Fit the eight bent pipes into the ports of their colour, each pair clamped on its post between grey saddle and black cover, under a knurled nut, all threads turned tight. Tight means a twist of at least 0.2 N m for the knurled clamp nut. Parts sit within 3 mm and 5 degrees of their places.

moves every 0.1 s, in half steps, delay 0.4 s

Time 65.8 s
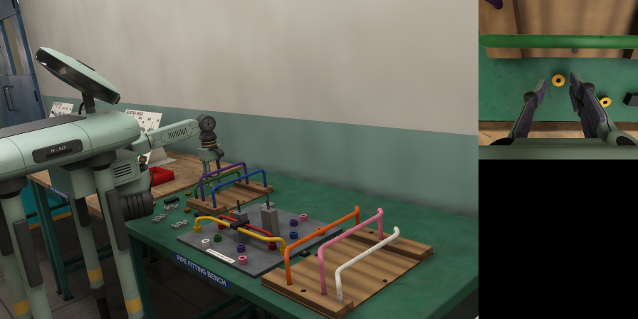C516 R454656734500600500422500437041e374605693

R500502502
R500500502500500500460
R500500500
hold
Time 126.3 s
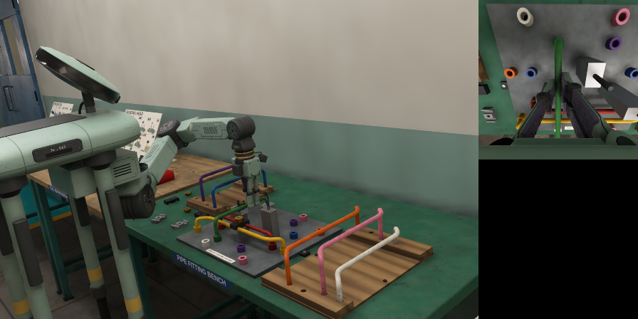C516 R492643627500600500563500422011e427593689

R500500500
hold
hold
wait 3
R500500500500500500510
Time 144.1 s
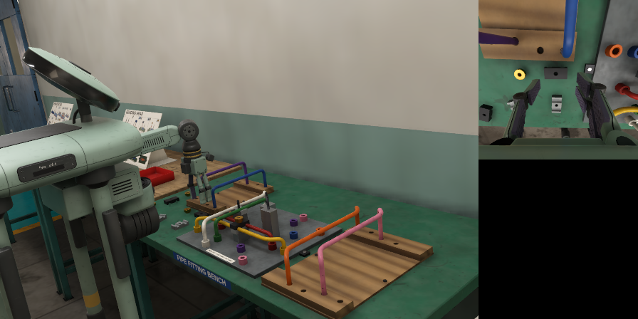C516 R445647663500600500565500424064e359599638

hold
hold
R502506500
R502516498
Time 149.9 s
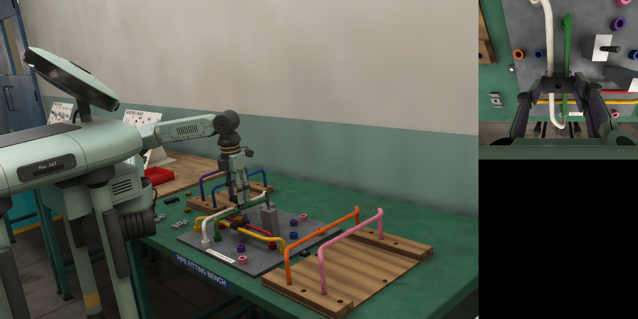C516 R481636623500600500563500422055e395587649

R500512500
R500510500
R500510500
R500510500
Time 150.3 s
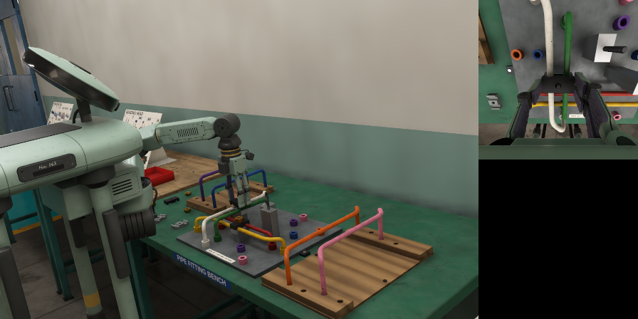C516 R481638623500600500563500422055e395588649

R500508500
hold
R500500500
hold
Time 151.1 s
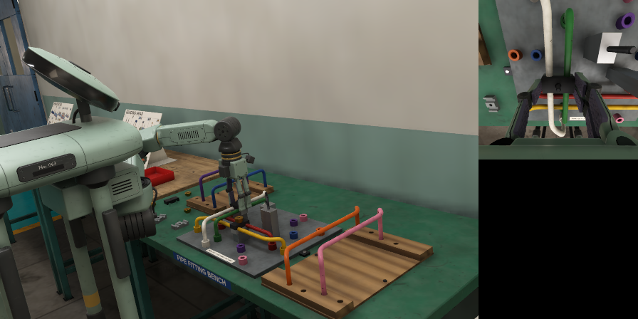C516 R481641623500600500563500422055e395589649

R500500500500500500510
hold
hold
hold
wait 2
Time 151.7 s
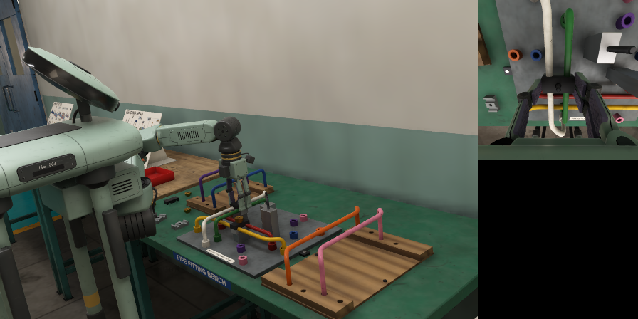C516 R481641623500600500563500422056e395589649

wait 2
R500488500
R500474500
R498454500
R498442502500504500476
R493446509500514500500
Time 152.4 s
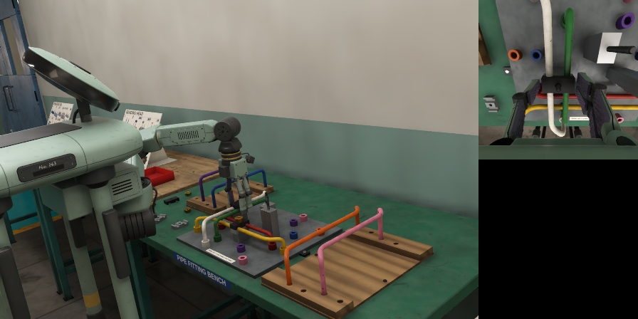C516 R481640623500600500563500422065e395589649

R487458517500522500500
R480472524500530502500
R476480528500536502500
R474488528500538500500
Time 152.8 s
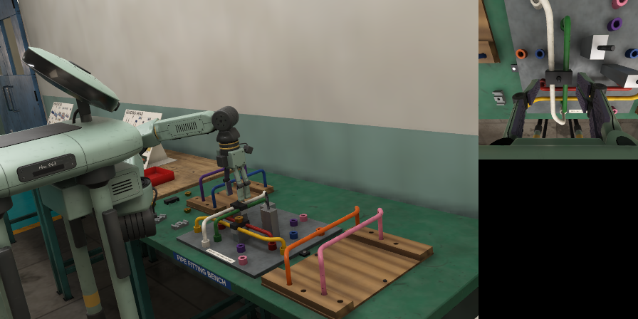C516 R481631624501600500561500421065e395586648

R474492528500540500500
R474496528500540502500e474508498
R476498530500540502500e471498492
R476500528500538500500e469500492
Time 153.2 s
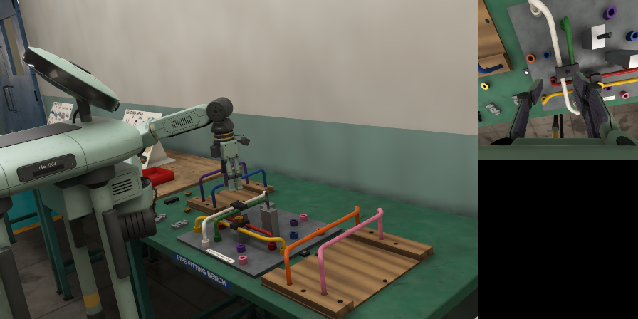C516 R476625629501600500539500408047e391589649

R476500528500538500500e467496488
R474502528500540500500e471504492
R474502528500540500500e471502490
R476504530500538500500e471496488
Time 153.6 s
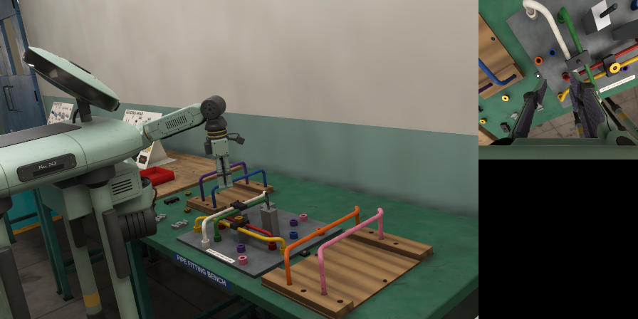C516 R471624634500600500515500401041e387591648

R476504530502538500500e473500490
R474504528502540500500e471498488
R474504528500540500500e473502490
R474504528500538500500e475502490
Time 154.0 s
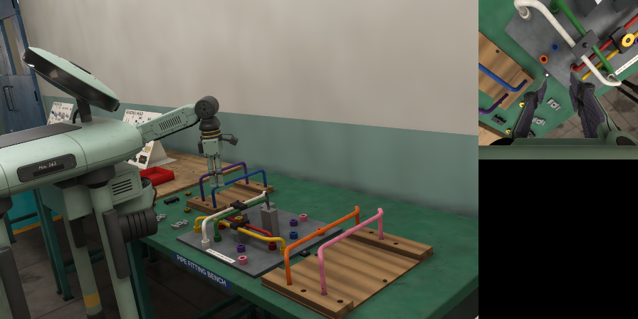C516 R466624640500600499487499401041e381591646

R476506528500538500500e475496486
R476506528500540500500e477502490
R474504528500540502500e482512495
R474506528500538500500e479504490
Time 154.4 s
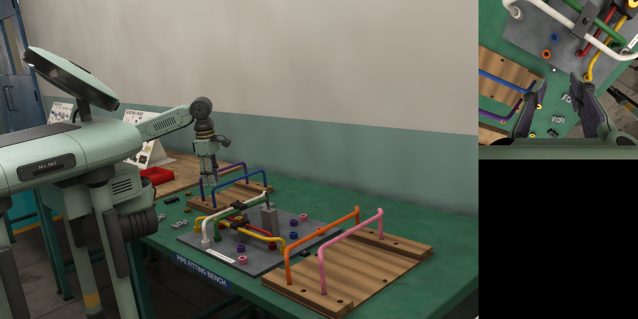C516 R460625646500600500459500409041e375591644

R476506530500538500500e479498488
R474504528502540500500e479498488
R474504528502540500500e479494486
R474506528500540500500e481500489
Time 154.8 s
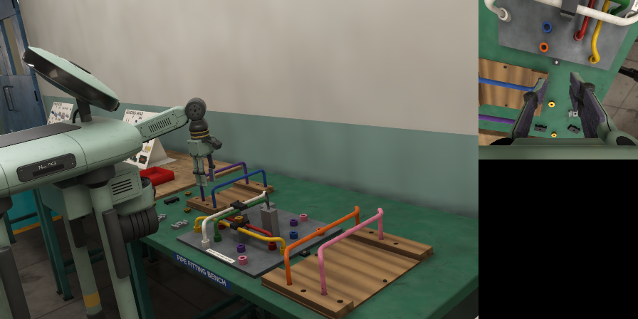C516 R454627652500600499433500426041e369592641

R476506530500538500500e486510495
R476506530500538500500e485498489
R474506528500538500500e485496487
R474506528502540500500e485508493
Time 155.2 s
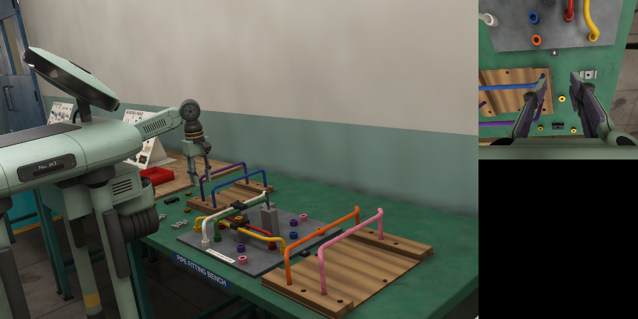C516 R450627657500600500417500445041e365592639

R476510528500540500500e485506493
R474512530500540502500e485496489
R474512528502538502500e485502491
R474514528502540500500e488518499
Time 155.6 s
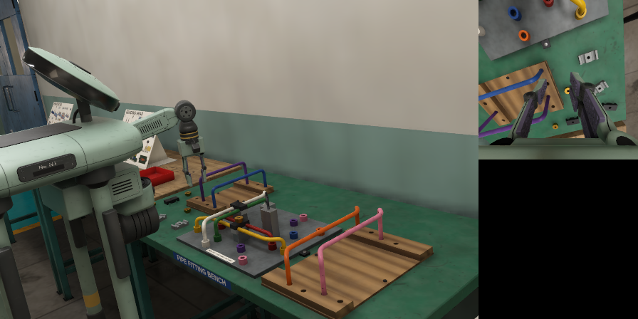C516 R444629663500600499405500469041e362592637

R476516528500540500500e488510495
R476520528500538500500e487498489
R476522528500538500500e487506493
R474528528500538500500e488520499
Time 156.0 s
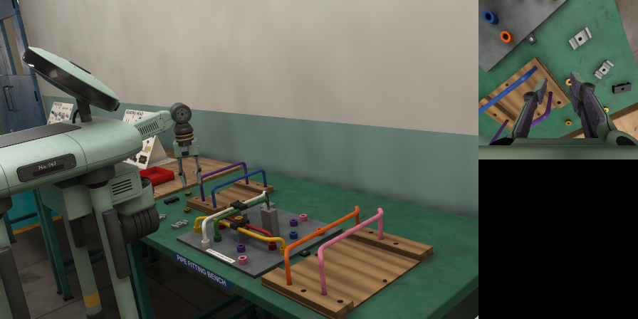C516 R438632670500600500400500502041e358595636

R476536528500538500500
R480548524500534500500
R483554519502528500500
R489558511502518500500
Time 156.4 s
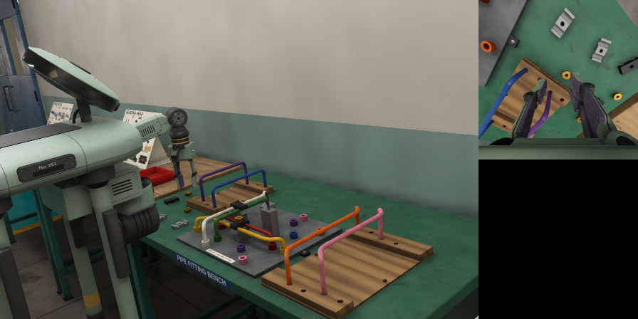C516 R433636676500600500404500529041e356596634

R494556504
R498544500
R500526500
R500512500
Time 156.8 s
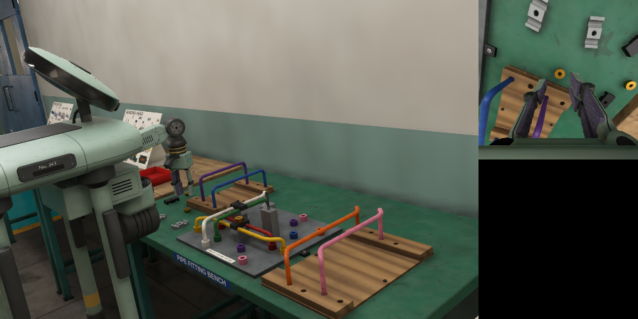C516 R430647680500600500412500548041e353604635

hold
hold
hold
R500508500
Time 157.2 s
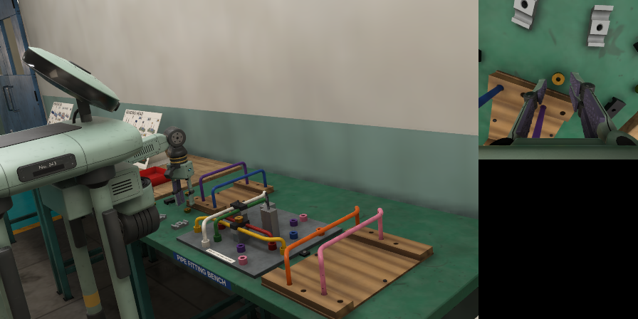C516 R429653680500600500412500548041e352608635

R500516500
R500526500
R500530500
R500526500
R500516500
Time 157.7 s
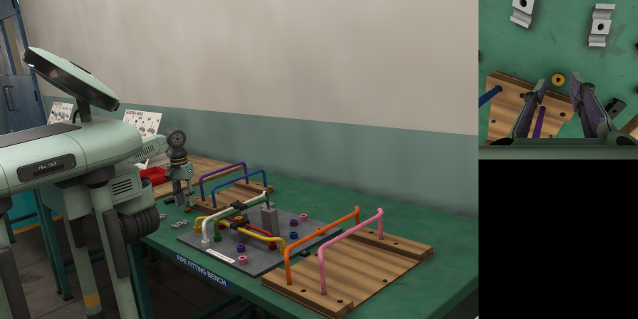C516 R429655680500600500412500548041e352608635

hold
hold
R500500500500500500460
hold
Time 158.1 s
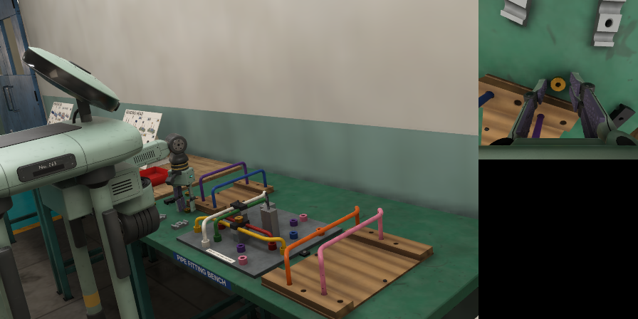C516 R429660680500600500412500548041e352611635

hold
hold
hold
hold
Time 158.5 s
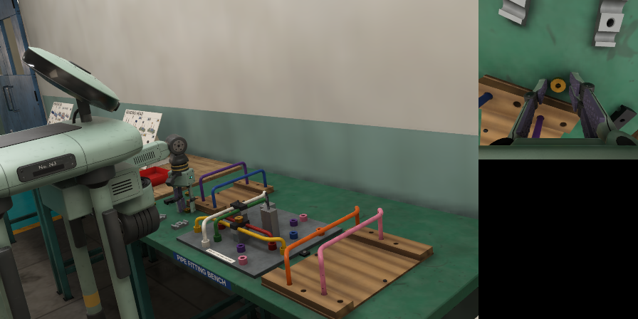C516 R429660680500600500412500548035e352611635

hold
hold
hold
hold
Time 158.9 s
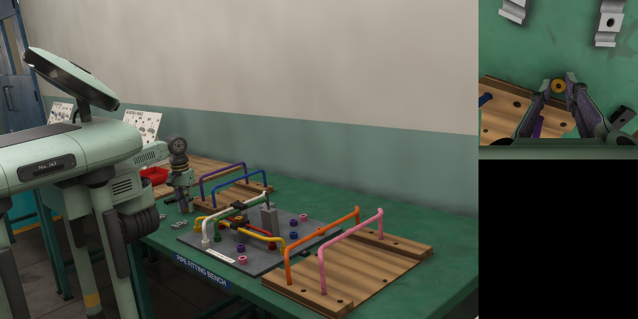C516 R429660680500600500412500548024e352611635

R500488500
R500472500500498500500
R504452496500492500500
R507440491500486500500
R513438487500478500500
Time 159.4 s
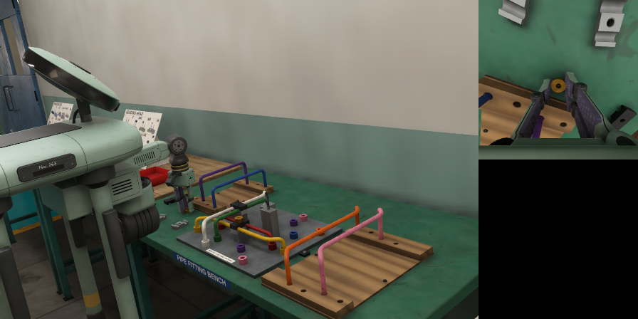C516 R429660680500600500412500548024e352611635

R515446483498470500500
R519456481498464500500
R520464478500462500500
R520472478500460500500
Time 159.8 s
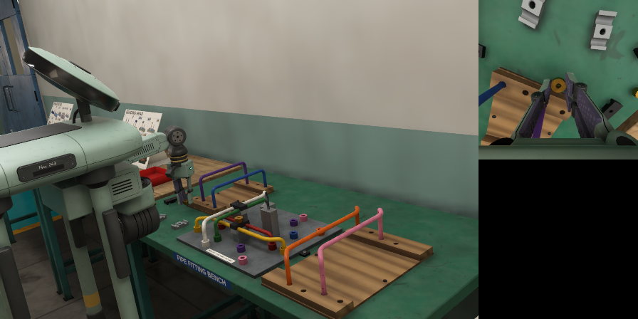C516 R430650679500600500409500542024e353607635

R520474476500460500500
R520478476500460500500
R518482479500460500500
R518484479500460500500
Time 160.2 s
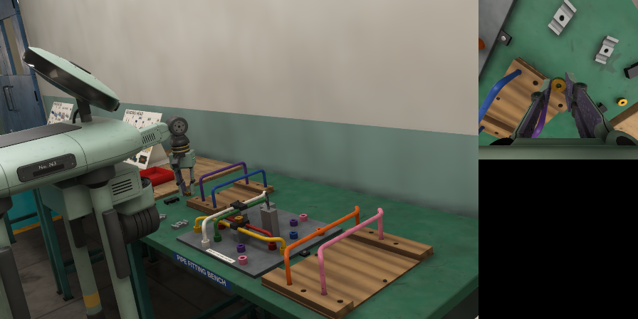C516 R434641674500600500401500517024e355600635

R520486478500460500500
R520488478500460500500
R520490476498462500500
R520490476500462500500e508494503
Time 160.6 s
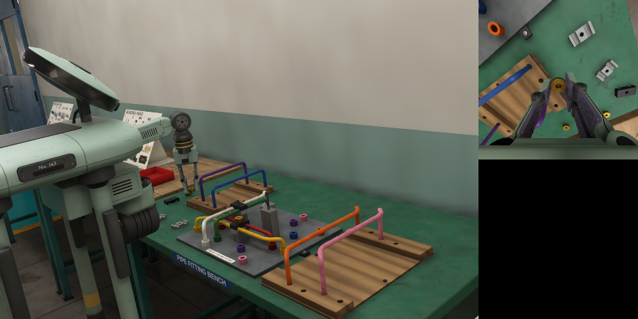C516 R438637670500600500401500488024e357594634

R520490476500460500500e509502507
R518492479500460498500
R520490478500460498500e510496505
R520490478500460500500e513506513
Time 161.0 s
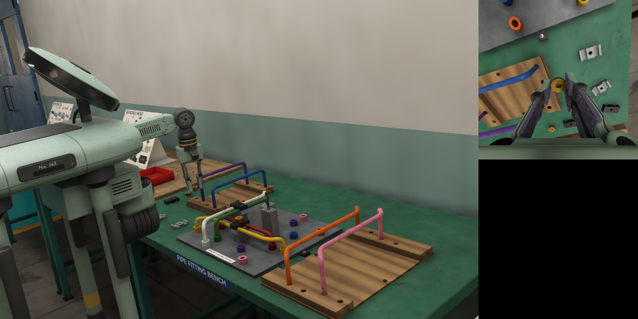C516 R443635665499600500408499461024e359588633

R520492476498460500500
R518492479498460500500e512492505
R518490477500460500500e515502511
R520490476500460500500e515500509
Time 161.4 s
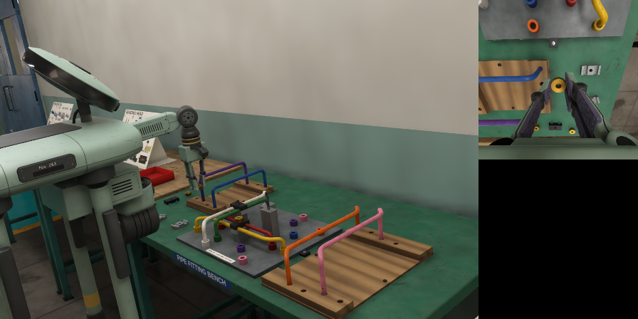C516 R447633661500600500423500436024e361588634

R520494478500460500500e514490503
R520492478500460500500e517498509
R520490476500460500500e517502511
R520492476500460500500e517500509
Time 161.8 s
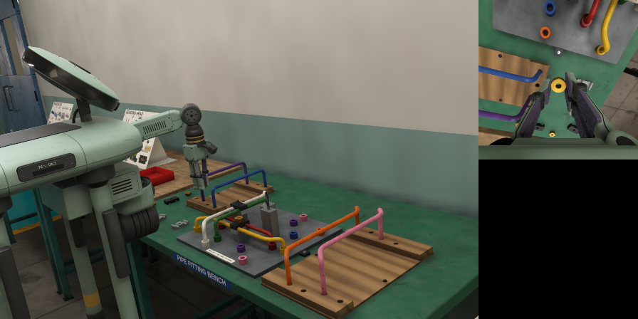C516 R451631656500600500444500417024e364588636

R520492476500460500500e519504513
R520492478500460500500e517500511
R520492478500460500500e516488503
R520490476500460500500e519496507
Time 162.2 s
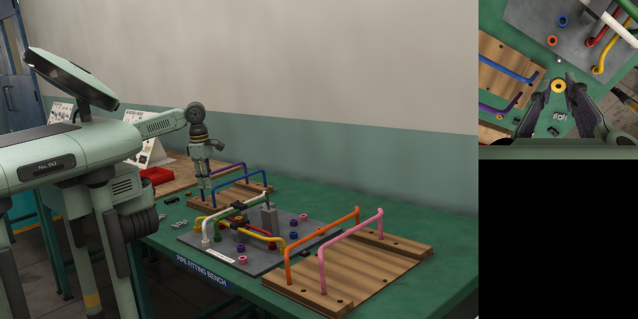C516 R455629652500600500470500405024e367587638

R518490477500460500500e519500509
R520492478498460500500e516488503
R520492478500460500500e518490505
R520490478500460500500e521500510
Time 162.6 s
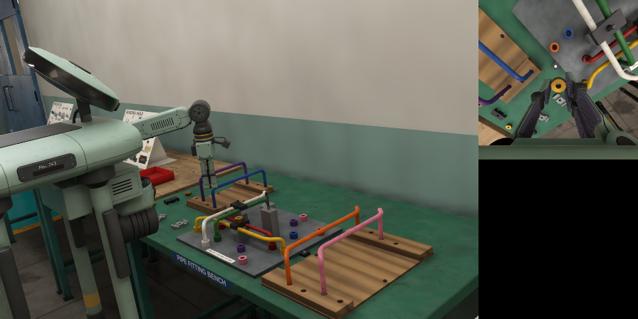C516 R459628647500600500498500400024e371586640

R518492479500460500500e518494505
R520492476500460500500e518486501
R520492476500460500500e523498508
R520492476500460498500e521496506
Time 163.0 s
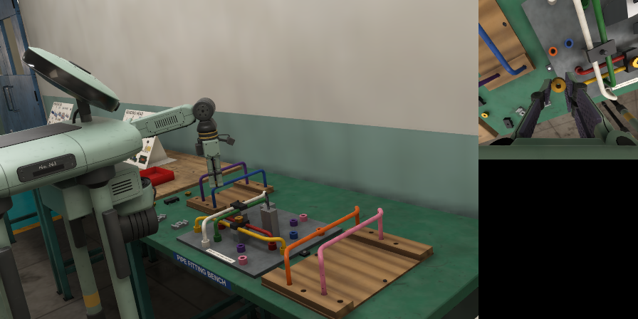C516 R464626642500600500527500404024e375584641

R518492479500460500500e518486499
R518492477500460500500e522494504
R520494478500462500500e525498506
R520496478500460500500e523498506
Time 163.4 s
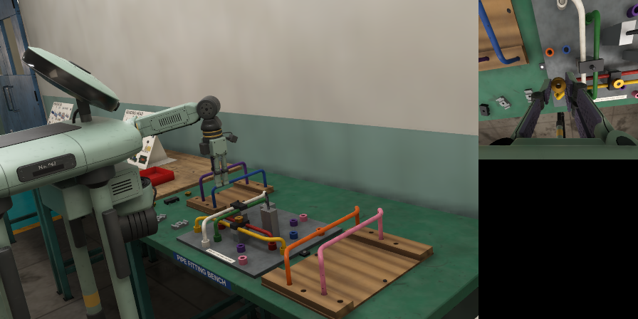C516 R468624638500600500553500415024e380583642

R520498478500460500500e525502508
R520498476500460500500e523498506
R520500478500462500500e525498506
R520502478500460500500e525502508
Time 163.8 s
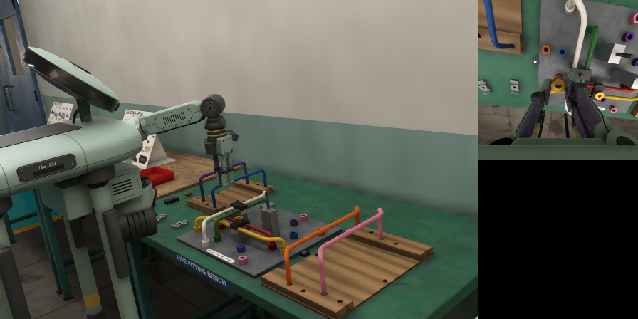C516 R472623633500600500575500434024e384582643

R520506476500460498500e523502506
R518512479500462500500e521504506
R517518481500466500500e521512510
R513528485498472500500e517514511
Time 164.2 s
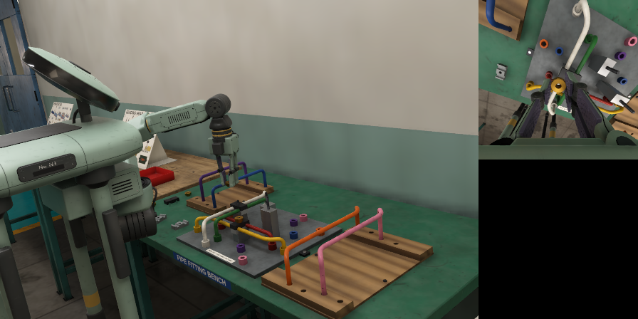C516 R477623628500600500592500461024e391582645

R509534489498480498500e506508506
R506532494500490500500e502506504
R502524496500496500500
R500512500
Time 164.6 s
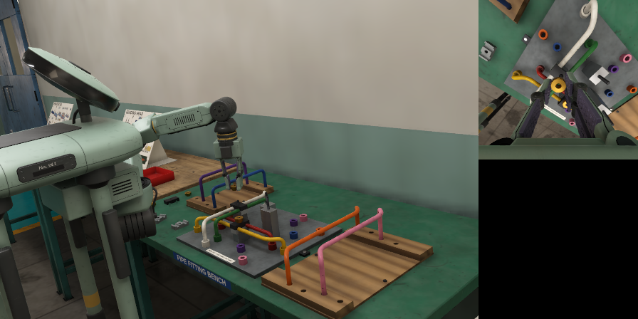C516 R480626624500600500598500483024e394583646

hold
R500500500
hold
hold
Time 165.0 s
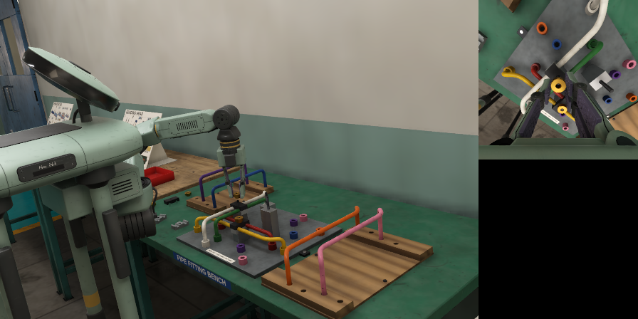C516 R481632623500600500599500490024e395584647

R500504500
R500508500
R500512500
R500512500
R500512500
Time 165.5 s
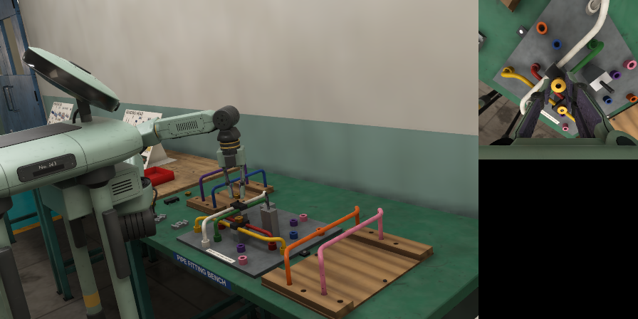C516 R481632623500600499599500490024e395585647

R500512500
R498512500
R500510500
R500508502
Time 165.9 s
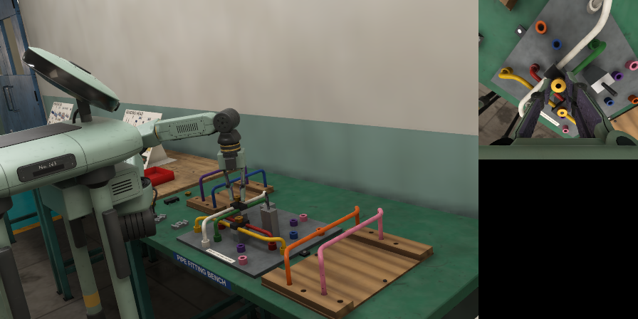C516 R481635623500600499599500490024e395586648

R500500500
hold
hold
hold
hold
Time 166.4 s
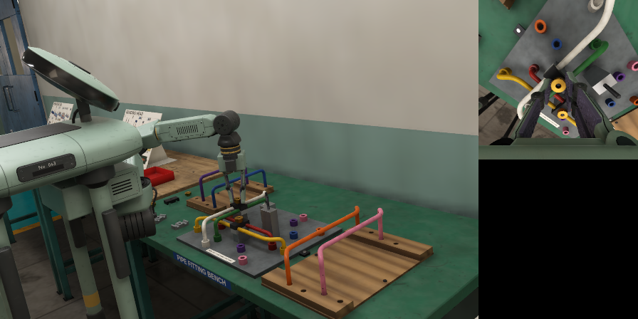C516 R481636623500600499599500490024e395586648

hold
R500502500500516500505
R500502500500538500500
R500502500500570500500
R500502500500598500500
R500502500500614500500
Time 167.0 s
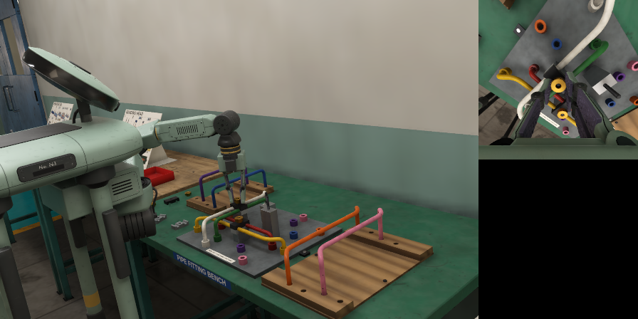C516 R481636623500600499599500490024e395586648

R500502500500616500500e509532513
R500502500498616498500e500506502
R500502500500616500500e500500500
R500502500500616500500e498496498
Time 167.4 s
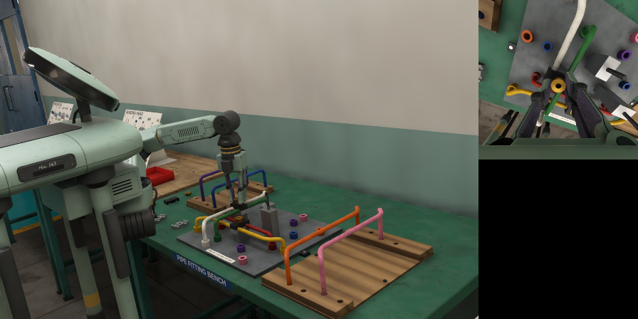C516 R481636623500600500585500448024e397592651

R500502500500616500500e500506502
R500502500498614500500e496504502
R500502500498614500500e498500500
R500502500500614500500e498504502
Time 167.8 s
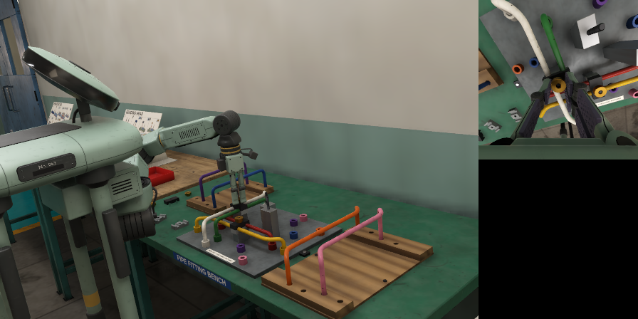C516 R481636623500600500521500402024e398595652

R498502500500616500500e498500500
R498502500500616500500e498506502
R498502500500616500500e498500500
R498502500500614500500e498496498
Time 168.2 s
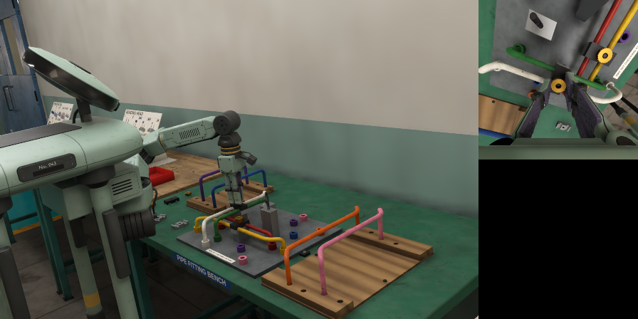C516 R481636623500600500435500424024e398596652

R498500500500614500500e498500500
R498500500500614500500e498500500
R498500500500614500500e500504502
R498500500500614500500e498500500
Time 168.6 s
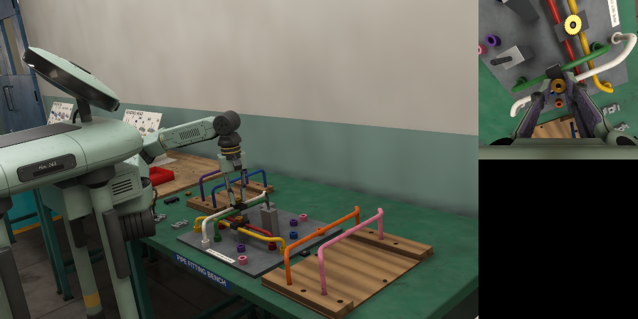C516 R481636623500600500400500496024e398596652

R498500500500614500500e496498498
R500500500500612500500e500506502
R500500502498608500500e507526510
R500500502498570500500
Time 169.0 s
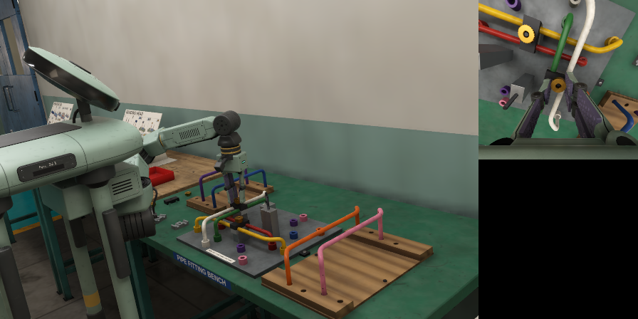C516 R481636623500600500422500563024e398596653

R500500502500528500500
hold
hold
R500500502500482500510
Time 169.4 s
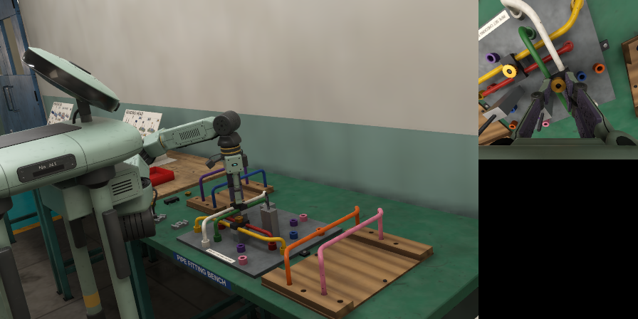C516 R481636623500600500490500600024e399598653

R500500502500462500500
R500500500500430500500
R500500498500402500500e478448480
R500500498500386500500
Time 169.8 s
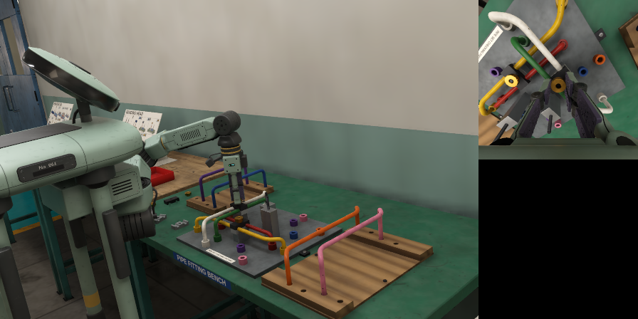C516 R481636623500600499503501600024e400599654

R498500500500382500500e485458481
R500500500500384500500e491476489
R500500500500384500500e498496498
R500500500500384500500e498496498
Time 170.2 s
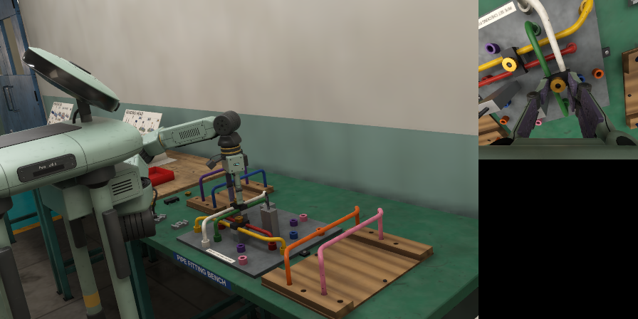C516 R481636623500600499459501591034e397593651

R500500500500386500500e500500500
R500500500500386500500e502508504
R500500500500384500500e500502500
R500500500500386500500e500498498
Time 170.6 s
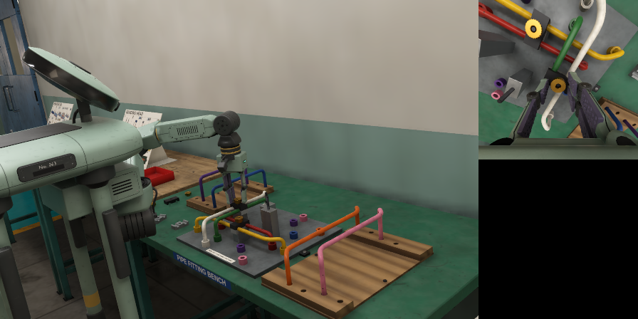C516 R481636623500600500405500531034e395587649

R500500500500384502500e502506504
R500500500500384500500e502502502
R500500502500382500500e498496498
R498500500500384500500e498498498
